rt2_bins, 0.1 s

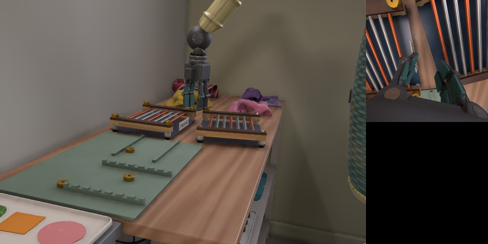R 722 -305 107, 1 -1 -100, -97 24 -1, 51. Base. Camera 147 862 366, 46 -86 -24, -88 -48 5

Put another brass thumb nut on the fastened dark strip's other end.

0 124 149 128 128 129 148 139 128 128 128
